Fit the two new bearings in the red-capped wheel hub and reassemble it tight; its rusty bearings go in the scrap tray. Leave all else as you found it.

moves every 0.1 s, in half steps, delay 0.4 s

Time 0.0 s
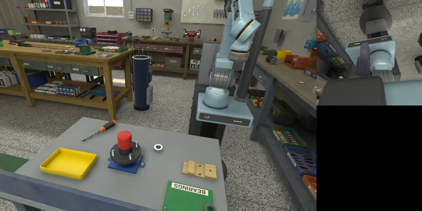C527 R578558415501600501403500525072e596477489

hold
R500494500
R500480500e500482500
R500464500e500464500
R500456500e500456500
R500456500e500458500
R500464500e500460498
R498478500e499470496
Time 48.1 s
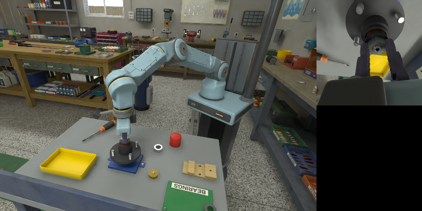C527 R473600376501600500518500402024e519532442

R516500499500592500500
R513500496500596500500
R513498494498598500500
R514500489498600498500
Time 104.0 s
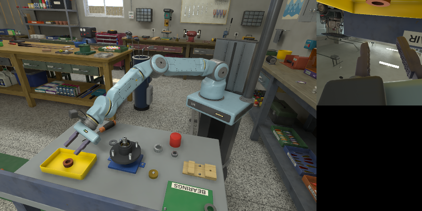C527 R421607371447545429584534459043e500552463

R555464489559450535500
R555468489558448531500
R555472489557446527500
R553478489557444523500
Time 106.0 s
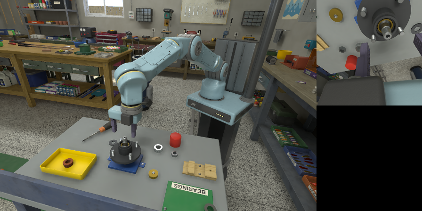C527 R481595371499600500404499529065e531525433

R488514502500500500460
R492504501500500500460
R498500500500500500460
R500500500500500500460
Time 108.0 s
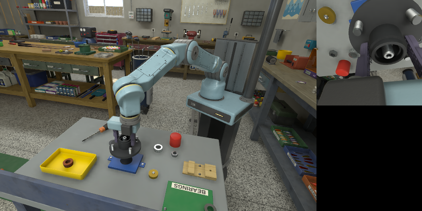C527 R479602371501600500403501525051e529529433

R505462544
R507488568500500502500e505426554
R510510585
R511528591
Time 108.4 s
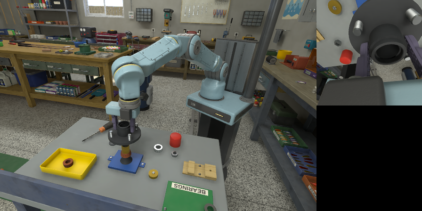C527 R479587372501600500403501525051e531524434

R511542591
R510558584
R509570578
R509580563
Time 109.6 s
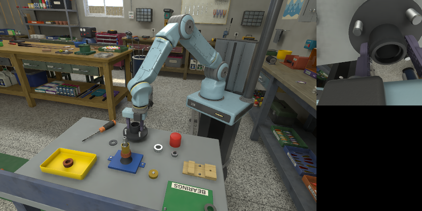C527 R484617411501600500403501524051e525508454

hold
hold
R506494499
R512486498
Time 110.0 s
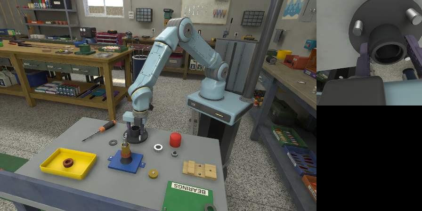C527 R484621411500600500403500525053e524510452

R512468498
R504450497
R498430488
R495418472
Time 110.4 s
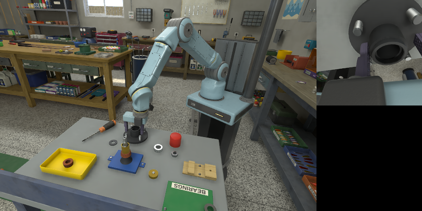C527 R484621411500600500403500525065e524510452

R492418451
R486428429500500500477
R484444414
R481460408
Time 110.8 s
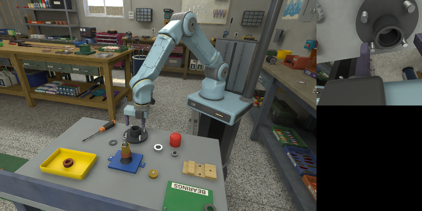C527 R485610410500600500403500525065e528504454

R481476408
R483490412
R485508423
R488526439
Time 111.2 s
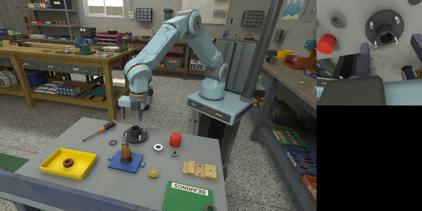C527 R483594396500600500403500525056e532504450

R490544463
R495560485
R498562498498500500500
R500556500
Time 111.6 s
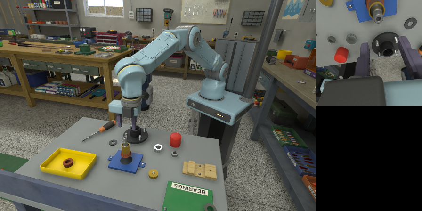C527 R479592376500600501403500525042e530520438

R496538503
R490522502
R488508504
hold
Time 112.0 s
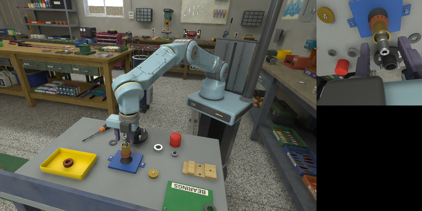C527 R478603372500600500403500524042e528530433

R500500500
R500500500500500500460
R500500500500500500460
R500500500500500500460
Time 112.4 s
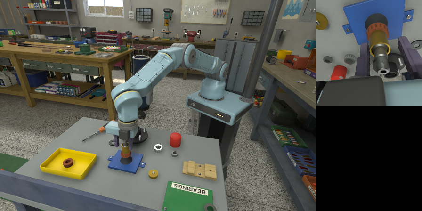C527 R477609372500600500403500524042e526533433

R500500500500500500465
hold
hold
hold
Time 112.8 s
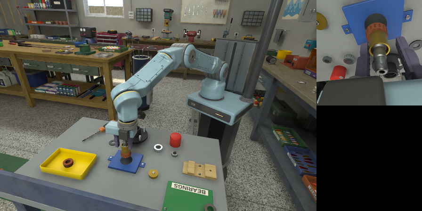C527 R477609372500600500403500524035e526534433

hold
R500484500
R500466500
R500446500
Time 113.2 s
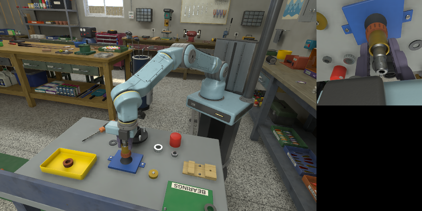C527 R476609372500600500403500524028e526534433

R500436500
R500430500
R504434499
R520450499
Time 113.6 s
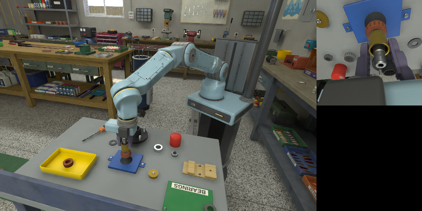C527 R476606372500600500403500525028e527532433

R540472499
R566496497
R585520496
R588540495
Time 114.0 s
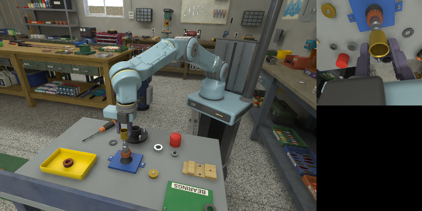C527 R477591372500600500403500524028e529527434

R585554496
R575566498
R564574497
R548582498
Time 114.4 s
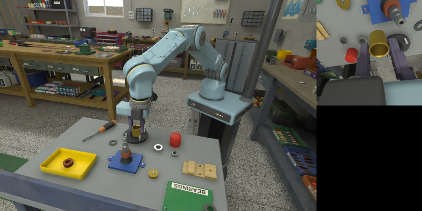C527 R490590372500600500403500524028e536515436

R536586498
R520576499
R508556499
R502536500
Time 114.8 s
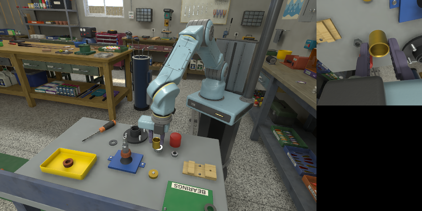C527 R507604371500600500403500525028e542512433

R500520500
R500510500
R500504500500500500514
hold
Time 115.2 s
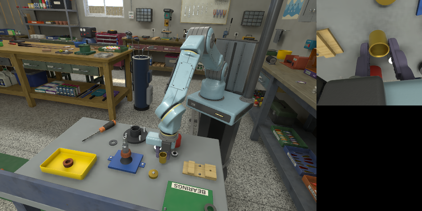C527 R512620371500600500403500525028e542518429

hold
hold
R506496499
R510490498
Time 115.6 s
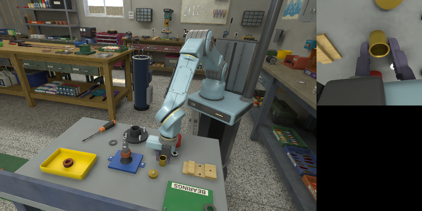C527 R512623371500600500403500525032e542520428

R510478498
R502464498498506498500
R491444495489534494500
R479430495478564489500
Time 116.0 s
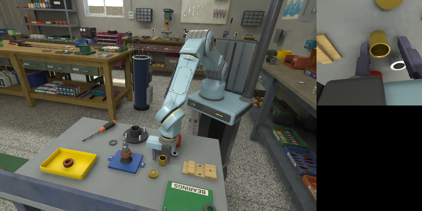C527 R513623371500600500403500525042e542520428

R469426495475578484500
R459428497474580478512
R447434497475578474500
R437438500476578467500
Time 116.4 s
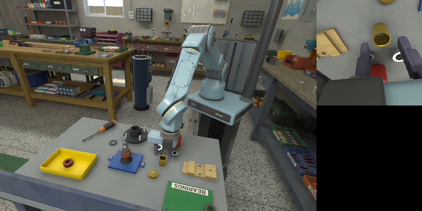C527 R513615370501600496406503535042e543515431

R429450502480578463500
R423460503479576461500
R421474503481574457500
R418488506482570452500
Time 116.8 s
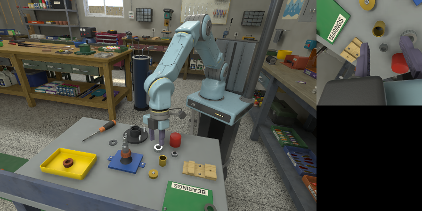C527 R504599369508596475445525579050e539507440

R420508505483568448500
R424522505485566446500
R436542507487562443500
R446558507486558439500
